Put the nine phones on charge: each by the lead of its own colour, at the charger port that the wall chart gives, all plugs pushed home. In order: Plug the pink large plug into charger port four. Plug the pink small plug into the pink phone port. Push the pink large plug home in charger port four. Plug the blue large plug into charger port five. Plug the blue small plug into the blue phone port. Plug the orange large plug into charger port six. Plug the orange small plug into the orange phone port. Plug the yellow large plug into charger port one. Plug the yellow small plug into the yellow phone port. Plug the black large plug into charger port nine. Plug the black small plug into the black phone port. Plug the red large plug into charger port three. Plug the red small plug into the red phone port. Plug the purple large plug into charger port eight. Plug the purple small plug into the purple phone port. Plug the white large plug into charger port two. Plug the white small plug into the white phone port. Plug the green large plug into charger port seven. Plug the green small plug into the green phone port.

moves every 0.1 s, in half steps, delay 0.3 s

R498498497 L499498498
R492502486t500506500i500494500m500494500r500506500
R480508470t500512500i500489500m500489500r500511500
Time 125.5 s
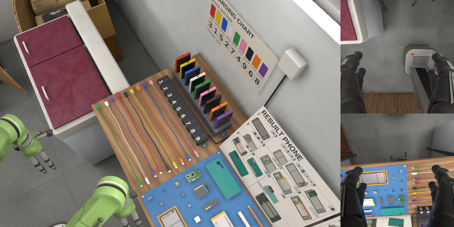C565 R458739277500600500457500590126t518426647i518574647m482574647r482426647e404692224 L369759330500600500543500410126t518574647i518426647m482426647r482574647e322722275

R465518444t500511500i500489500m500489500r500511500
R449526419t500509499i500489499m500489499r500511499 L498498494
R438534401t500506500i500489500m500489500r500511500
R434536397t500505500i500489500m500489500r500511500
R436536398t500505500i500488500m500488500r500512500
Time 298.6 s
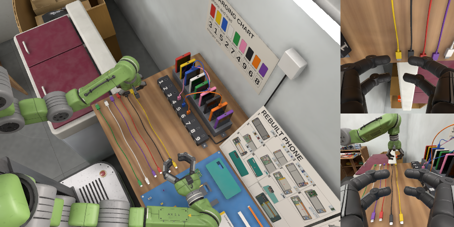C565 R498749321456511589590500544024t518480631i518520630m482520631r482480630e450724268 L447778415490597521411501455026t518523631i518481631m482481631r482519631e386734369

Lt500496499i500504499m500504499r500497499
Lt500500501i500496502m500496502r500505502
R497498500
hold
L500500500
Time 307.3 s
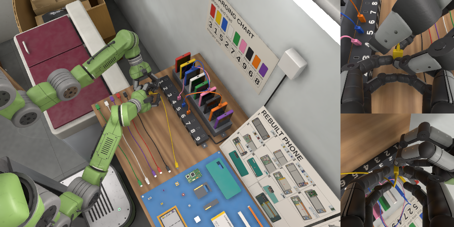C565 R476760398540559571464439571024t518480646i518520647m482520646r482480646e417747288 L471770402532577444413500450011t518513630i518486630m482494630r482506630e393723386

R501500494
hold
hold
hold
hold
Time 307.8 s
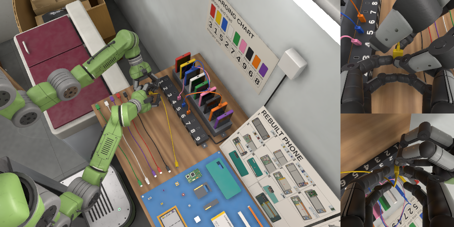C565 R476760397540559571464439571024t518480646i518520647m482520646r482480646e417747287 L471770402532576444413500450011t518513630i518486630m482494630r482506630e393723386

hold
hold
hold
hold
hold
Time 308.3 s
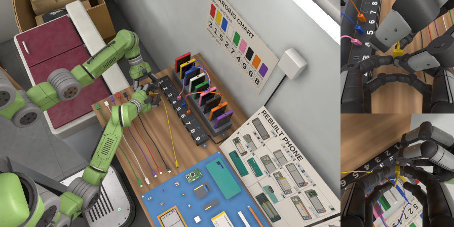C565 R476760397540559571464439571024t518480646i518520647m482520646r482480646e417747287 L471770402532577444413500450011t518513630i518486630m482494630r482506630e393723386

hold
Rr500499500
hold
hold
hold
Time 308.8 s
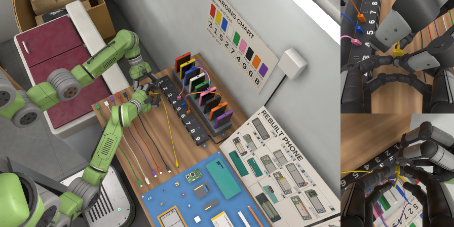C565 R476760397540559571464439571024t518480646i518520647m482520646r482480646e417747287 L471770402532577444413500450011t518513630i518486630m482494630r482506630e393723386

hold
Rr500500501
hold
hold
Rr500501500
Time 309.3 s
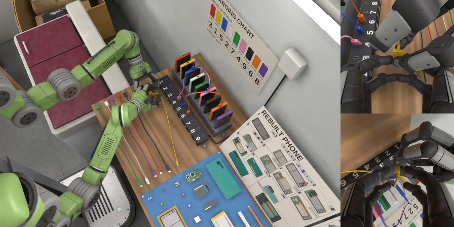C565 R476760397540559571464439571024t518480646i518520647m482520646r482480647e417747287 L471770402532577444413500450011t518513630i518486630m482494630r482506630e393723386

hold
hold
hold
hold
Rr500500499
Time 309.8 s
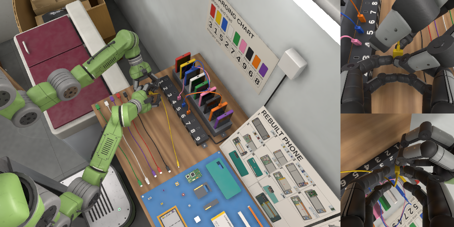C565 R476760397540559571464439571024t518480646i518520647m482520646r482480647e417747287 L471770402532577444413500450011t518513630i518486630m482494630r482506630e393723386

hold
hold
hold
hold
hold
hold
hold
Rr500500501
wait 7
Rr500500499
hold
hold
hold
Rt500504500i500495500m500495500r500504500 Lt500493497i500512493
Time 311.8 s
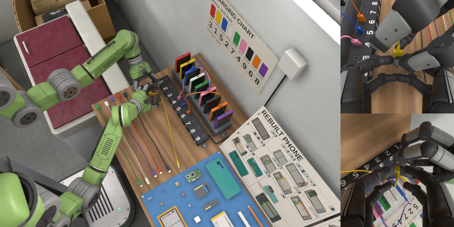C565 R476760397540559571464439571024t518480646i518520647m482520646r482480646e417747287 L471770402532577444413500450011t518513630i518486630m482494630r482506630e393723386

hold
Rt500504500i500495500m500495500
Rt500504500i500495500m500495500r500504500
Rt500504500i500495500m500495500r500504500
Rt500504500i500495500m500495500r500504500
Rt500504500i500494500m500495500r500505500
Rt500504500i500499499m500495500r500505500
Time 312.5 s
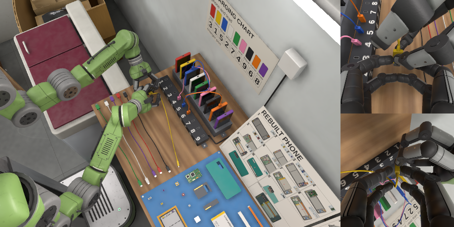C565 R476760397540559571464439571011t518486646i518513647m482513647r482485646e417747287 L471770402532576444413500450011t518513630i518486630m482494630r482506630e393723386

Rt500499500i500500499m500495500r500505500
Rt500499500m500495500r500505500
Rm500495500r500506500
Rm500494499r500507499
Rm500494499r500508499
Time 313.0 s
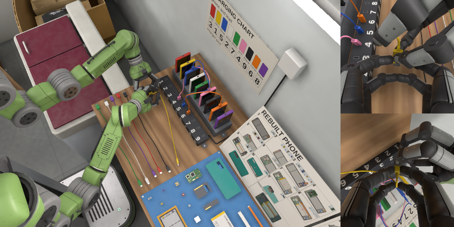C565 R476760397540559571464439571008t518488647i518512647m482507647r482489647e417747287 L471770402532576444413500450011t518513630i518486630m482494630r482506630e393723386

Rr500506499
Rt500511495i500484493m500481490r500519490
Rt500523488i500468481m500465476r500535477
Rt500531481i500458470m500455463r500545464
hold
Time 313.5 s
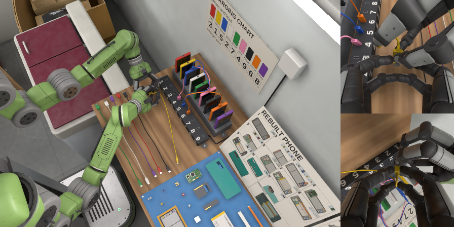C565 R476760397540559571464439571004t518490646i518510646m482505648r482492648e417747287 L471770402532576444413500450011t518513630i518486630m482494630r482506630e393723386

Rm500459466r500542467
Rt500528482
hold
hold
hold
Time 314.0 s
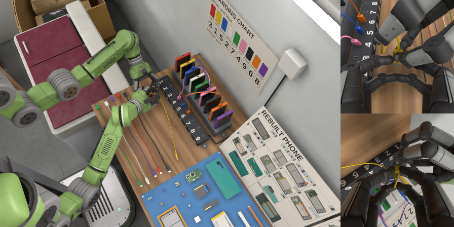C565 R476760397540558571464439571002t518491645i518509646m482503646r482494646e417747287 L471770402532577444413500450011t518513630i518486630m482494630r482506630e393723386

hold
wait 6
Lt500496498i500507496m500506497r500494497
Lt500499500i500501500m500501500r500499500
Lt500501500i500499500m500499500r500501500
Lt500502500i500498500m500498500r500502500
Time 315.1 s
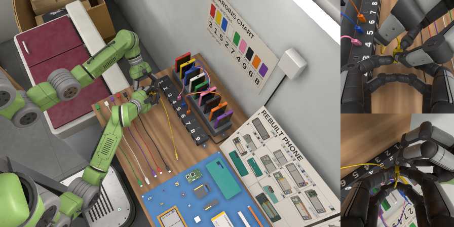C565 R476760397540558571464439571002t518491645i518509646m482503646r482494646e417747287 L471770402532577444413500450011t518513630i518486630m482494630r482506630e393723386

Lt500502499m500498499r500502499
Lt500503500i500498500m500497500r500503500
Lt500508501i500493500m500489500r500511500
Lt500506500i500494500m500489500
Lt500502500i500497500m500491500r500509500
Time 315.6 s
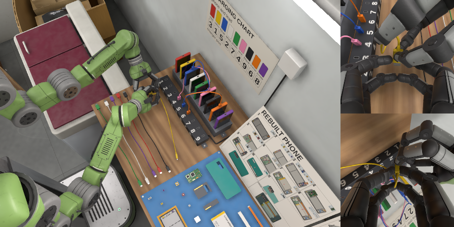C565 R476760397540558571464439571002t518491645i518509646m482503646r482494646e417747287 L471770402532577444413500450016t518516630i518484631m482492630r482509630e393723386

Li500501500
hold
Li500501500
hold
hold
hold
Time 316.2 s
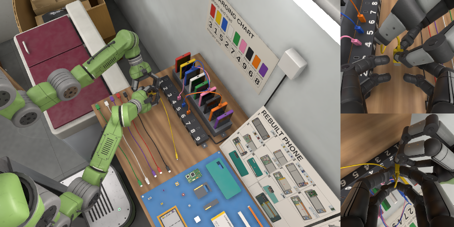C565 R476760397540559571464439571002t518491645i518509646m482503646r482494646e417747287 L471770402532577444413500450024t518520631i518480631m482481630r482520630e393723386

hold
L496496501
L492492506
L485486516
L478478527
L473476533499500498500
L471484537494496495500
R501500504496500498500 L472496536488492491500
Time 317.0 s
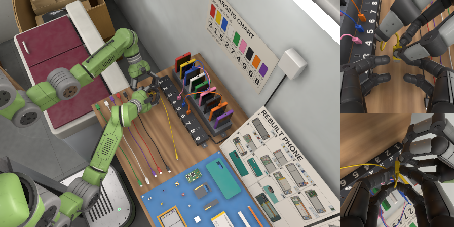C565 R476760397540559571464439571002t518491645i518509646m482503646r482494646e417747287 L469768405532576444413500450024t518520631i518480631m482481630r482520630e392722387

R503502518490500493500 L476510531486490488500
R507506535479498488500 L479520528485488486500
R511514554465498484500 L479526526482486486500
R515516569457498480500 L481526524481486484500
R515514574455496477500 L481526524481486484500
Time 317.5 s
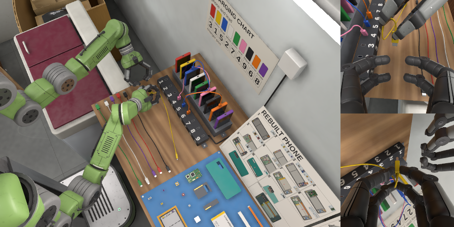C565 R477761400542561567462445574002t518491645i518509646m482503646r482494646e419745293 L462767414541569440416502445024t518520631i518480631m482481630r482520630e388722392

R515514574456496478500 L481524524482486483500
R517514570459498479500 L480524523482486483500
R523512560467498483500 L480524520481486484500
R536512548480498490500 L481524522481486484500
R541512534491498494500 L483522520484488485500
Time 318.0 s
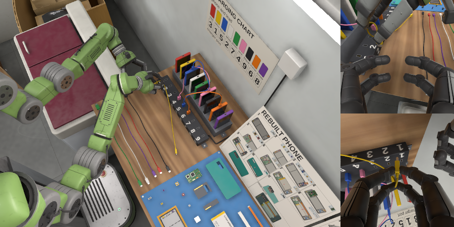C565 R482766418553574542452484587002t518491645i518509646m482503646r482494646e424730322 L458774422557551436424503435024t518520631i518480631m482481630r482520630e383727397

R536510518 L486518515488490487500
R523506508 L488512511490492490500
R510506500 L489510508491492494500
R502504499 L492506506494494495500
R499502498
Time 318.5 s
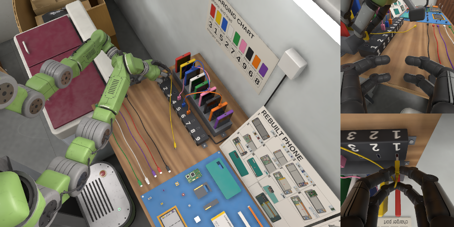C565 R491770429558575532451500587002t518491645i518509646m482503646r482494646e430718335 L454780428571531436433501426024t518520631i518480631m482481630r482520630e380730403

R499498496500500500500
hold
R499498496 L499498496
hold
hold
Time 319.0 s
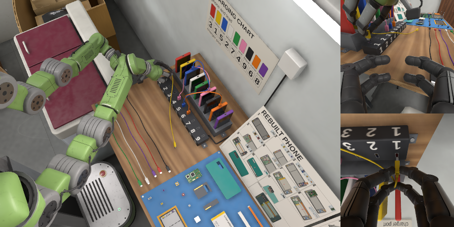C565 R491771429558575533451500587002t518491645i518509646m482503646r482494646e430718335 L453781430573527437435500424024t518520631i518480631m482481630r482520630e380730404

L499498496
L500498493
hold
L499496496
hold
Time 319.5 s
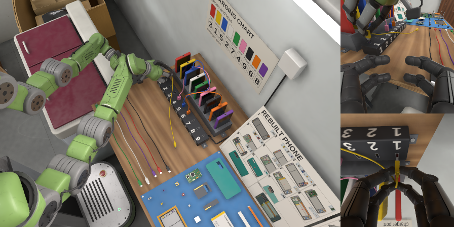C565 R491771429558575533451500587002t518491645i518510646m482503646r482494646e430718336 L453781429573527437435500424024t518520631i518480631m482481630r482520630e380731404

hold
hold
hold
hold
hold
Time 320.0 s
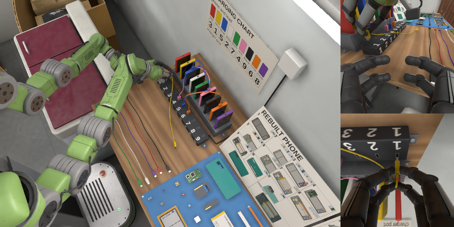C565 R491771429558575533451500587002t518491645i518510646m482503646r482494646e430718335 L453781429573527437435500424024t518520631i518480631m482481630r482520630e379731404

hold
R499500496
R498502497499500498500
R498504497
R499504498
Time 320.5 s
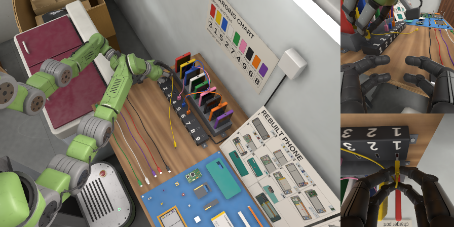C565 R491771429558575533451500587002t518491645i518510646m482503646r482494646e430718335 L453781429573527437435500424024t518520631i518480631m482481630r482520630e379731404

R499506496
R499506496500500500500
R499510496
R499516496
R500522493
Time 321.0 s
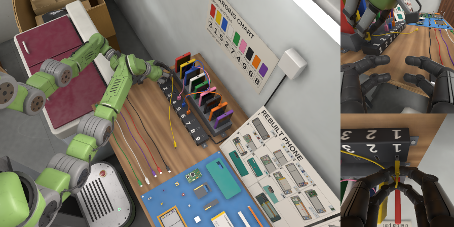C565 R491773429559575532451501587002t518491645i518510646m482503646r482494646e430718336 L453781429573527437435500424024t518520631i518480631m482481630r482520630e379731404

R500526493
R501532492
R501536492
R502532493
R501528492
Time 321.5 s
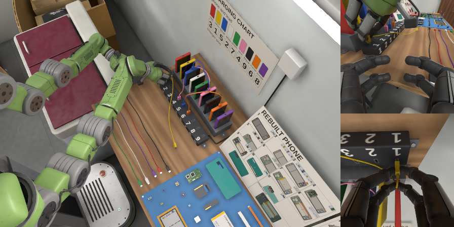C565 R491775429559574532451501587002t518492645i518510646m482503646r482494646e430717337 L452781429573527437435500424024t518520631i518480631m482481630r482520630e380730404

hold
hold
R501518492t501524485i500463475m500462470r500539471 L500494503
R500510493t501512493i500478488m500480486r500522486 L498486504
R501508494t501497501i500499499m500504498r500499498 L496482505
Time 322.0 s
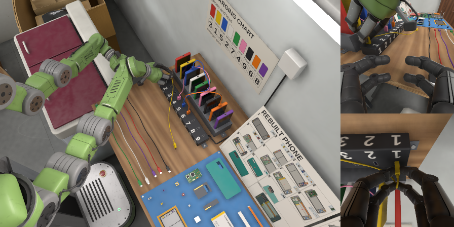C565 R491776430559574533451500587002t518492645i518510645m482503646r482494646e430717337 L452780429573527437435500424024t518520631i518480631m482481630r482520630e380730404

R499506496t501492502i500507501m500513500r500490500 L495482504
R498504494500500500500t500492502i500508502m500515501r500488501 L495480504500498500500
R498496494t500493502i500508502r500488502 L495474504
R497486492t500498501i500503501m500505501r500492501 L491468504
R494480492m500500501r500498500 L489464506500498500500
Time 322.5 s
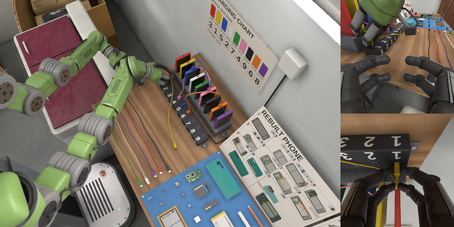C565 R491777430558575532451501587016t518484646i518516646m482515646r482485646e430718337 L452776431573528438436500424024t518520631i518480631m482481630r482520630e379729403

R488470491503500500500i500499500m500499500r500502500 L490462510
R484460485 L490462510
R475452474 L493466508500498500500
R467450463 L494474505
R456456448 L495478504e498498504
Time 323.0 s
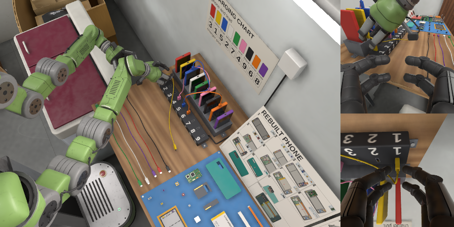C565 R489771428558575533451500587018t519483647i518517647m482517647r482482647e428720333 L450768434574528439436500423024t518520631i518480631m482481630r482520630e377726403

R450464437e470538450 L494480502e498504504
R455476444e475534456 L494482502e498504501
R466486458e483522470 L497484502500498500500e498504501
R483494478e490508487 L498488501e500502503
Re497500500 Le500500503
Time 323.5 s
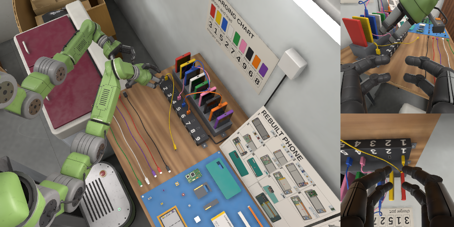C565 R478761415558574533450499587018t519483647i518517647m482517647r482483647e422730321 L448762435575528440437500422024t518520631i518480631m482481630r482520630e376725403

hold
hold
hold
hold
hold
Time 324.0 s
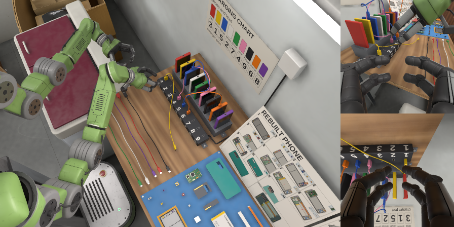C565 R476760413558575533451500587018t519483647i518517647m482517647r482483647e420731319 L448761436575528440438500422024t518520631i518480631m482481630r482520630e376726402

hold
hold
hold
hold
hold
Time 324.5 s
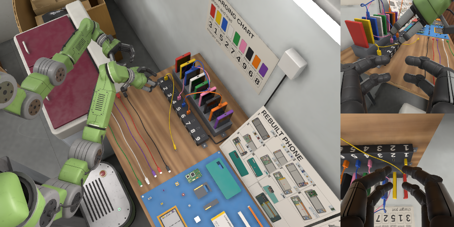C565 R476760413558575533451500587018t519483647i518517647m482517647r482483647e420731319 L448761436575528440438500422024t518520631i518480631m482481630r482520630e376726402

hold
hold
hold
hold
hold
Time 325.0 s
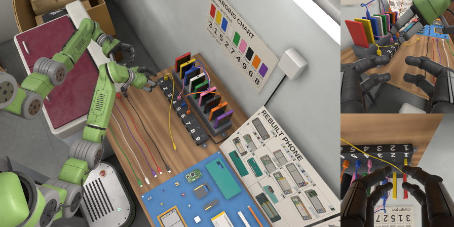C565 R476760413558575533451500587018t519483647i518517647m482517647r482483647e420731319 L448761436575528440438500422024t518520631i518480631m482481630r482520630e376726402

hold
hold
hold
hold
hold
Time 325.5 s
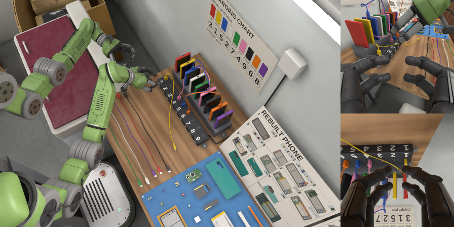C565 R476760413558575533451500587018t519483647i518517647m482517647r482483647e420731319 L448761436575528440438500422024t518520631i518480631m482481630r482520630e376726402

hold
hold
hold
hold
hold
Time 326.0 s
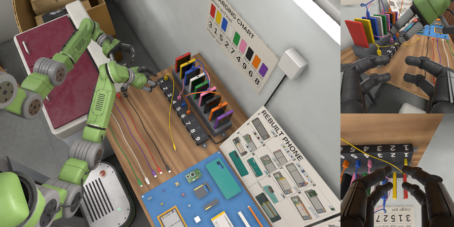C565 R476760413558575533451500587018t519483647i518517647m482517647r482483647e420731319 L448761436575528440438500422024t518520631i518480631m482481630r482520630e376726402

hold
hold
Rt500498500i500502500m500502500r500498500
Rt500486504i500514504m500514504r500486504
Rt500467505i500535505m500535505r500465505
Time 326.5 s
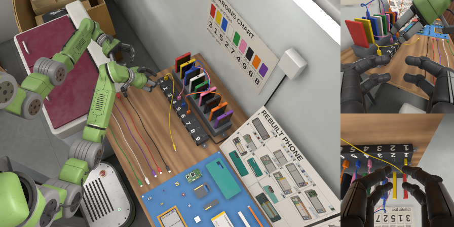C565 R476760413558575533451500587018t519483647i518517647m482517647r482483647e420731319 L448761436575528440438500422024t518520631i518480631m482481630r482520630e376726402

Rt500451500i500548501m500549501r500452501
Rt500457495i500544496m500544496r500456496
hold
hold
Ri500504498
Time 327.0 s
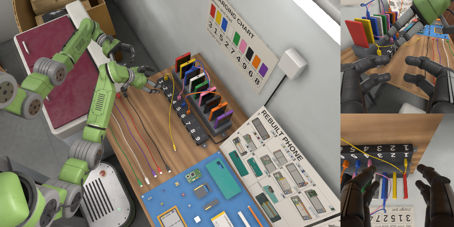C565 R476760413558575533451500587110t519436650i518562651m482562650r482438651e420731319 L448761436575528440438500422024t518520631i518480631m482481630r482520630e376726402

hold
hold
hold
R504500479501512504500t500508501i500495500m500495500r500505500 L494498492500504500500
R511504459503526508500t500513501i500490500m500490500r500510500 L485498484500510500500
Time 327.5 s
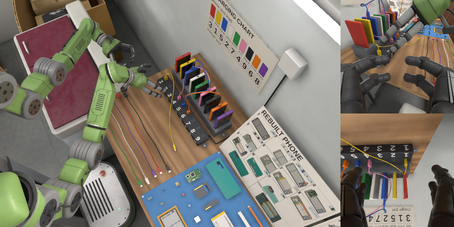C565 R476760413558575533451500587126t519426646i518574647m482574647r482426647e420731319 L448761436575528440438500422024t518520631i518480631m482481630r482520630e376726402

R521510434505542514500t500512500i500488500m500489500r500511500 L474498472500518500500
R530516414506558518500t500509499i500489499m500490499r500510499 L467498463500524500500e502490506
R533516405507566522500t500505499i500489499m500489499r500510499e509494496 L469498466500522500500e502494506
R535518401507566522500t500505500i500489500m500489500r500510500e524500489 L478498474500516500500e505496506
R534518402507566522500t500505500i500487500m500488500r500511500e525496486 L489498486500510500500e504498505
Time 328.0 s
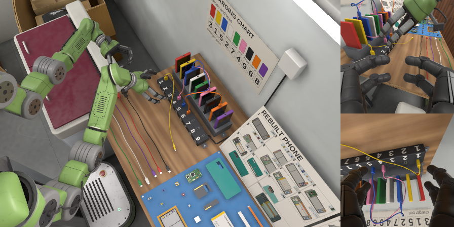C565 R480762400558579518478493597106t519439647i518561647m482562647r482438647e422731316 L443761431568528432429500429024t518520631i518480631m482481630r482520630e376724403

R535518401506566521500t500506500i500487497m500487498r500512499e515494494 Le503496508
R536516402504566522500t500507500i500488493m500488494r500511496
R535518401505566524500t500508500i500487486m500487488r500512490
R535518401507566522500t500509499i500488487m500488486r500513485
R535518401507566522500t500509495i500489491m500489490r500512488
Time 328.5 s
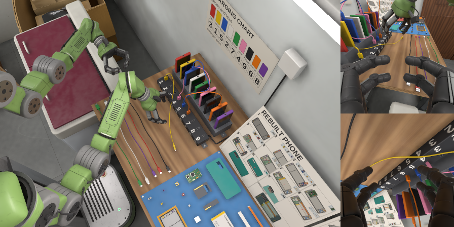C565 R489768374544589492539488591078t519448647i518542644m482543644r482455646e428730311 L440761428562528427424500435024t518520631i518480631m482481630r482520630e376723403

R535524403506564521500t500509491i500490496m500490495r500511493
R532530410504560519500t500510488i500490499m500490499r500510498
R524530429504546515500t500512489i500495500r500511500
R517522452503530510500t500510493i500495500m500495500r500505500
R508512477502516506500t500508496i500496500m500495499r500505499
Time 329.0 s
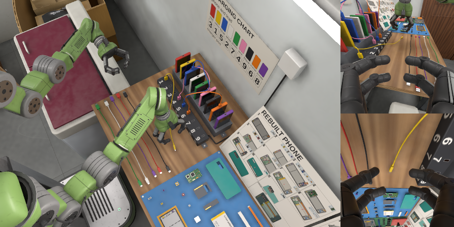C565 R498774348517597480585496553045t518463638i518525631m482526631r482474631e437727303 L440761428562528427424500435024t518520631i518480631m482481630r482520630e376723403

R501502492t500507499i500496500
Rt500506500m500497500r500503500 L498498497
Rt500505500m500499500
Rt500505500
R499502496t500502498i500496498m500496498r500504498
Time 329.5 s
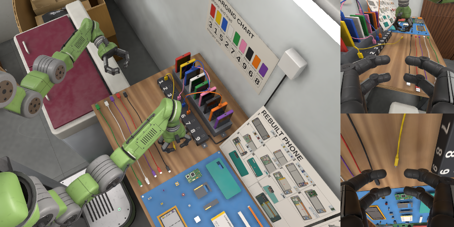C565 R500778342509598480592500540026t518477631i518519631m482518630r482481630e440726301 L440761428562528427424500435024t518520631i518480631m482481630r482520630e376723403

R500516487500510500500t500501500i500498500m500498500r500502500
R502534479500520500500t500501499i500497499m500497499r500503499
R501544474500522500500t500508497i500489495m500490495r500511495
R500546477500520500500t500502501i500500501m500500501r500500501
R499538486500514500500t500502499i500497499m500497499r500503499
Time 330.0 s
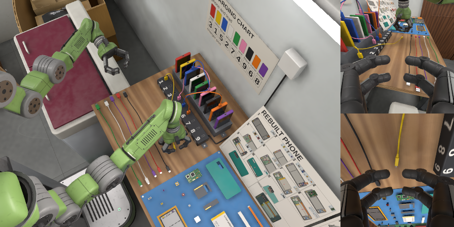C565 R500781340507597479594500533019t518481630i518516630m482516630r482484630e440727300 L440761428562528427424500435024t518520631i518480631m482481630r482520630e376723403

R498528494t500499502i500505503m500505503r500494503
R499520498
R499516498
R499510496
hold
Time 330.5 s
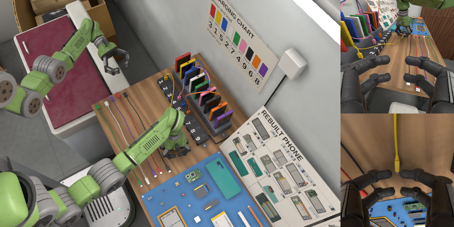C565 R500791337505597478597501523013t518485630i518514630m482514630r482486630e440730299 L440761428562528427424500435024t518520631i518480631m482481630r482520630e376723403

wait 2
Lt500502502i500498502m500497502r500502502
Lt500512510i500487511m500486511r500513511
Lt500531517i500467517m500467518r500533518
Lt500543514i500458514m500458514r500542514
Lt500536506i500463506m500463506r500537506
